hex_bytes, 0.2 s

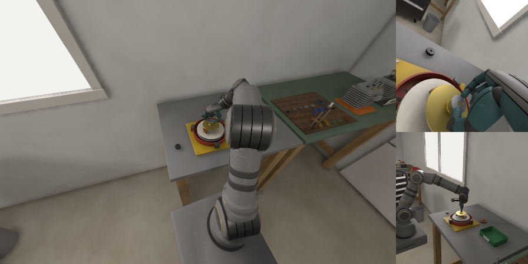R 64 490 502, 0 100 0, -96 0 26, 12, tips 14 22 91, 14 56 92, 5 37 55. Base. Camera 592, 0 75 66, 100 0 0

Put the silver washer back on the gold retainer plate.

8017FB82A800800800FFF800800800800800800800800800800800800
